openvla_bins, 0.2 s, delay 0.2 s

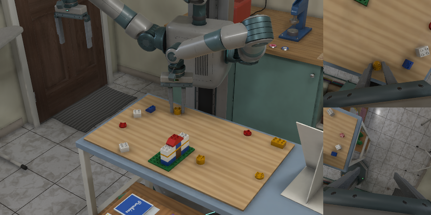R -370 -280 1910, 3 85 52, -91 -18 36, 128. L 67 7 1874, 3 85 52, -99 -3 11, 36. Base. Camera 1009, -3 -85 -52

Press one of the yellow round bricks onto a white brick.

128 128 128 128 128 128 255 128 128 128 128 128 127 72 128 128 128
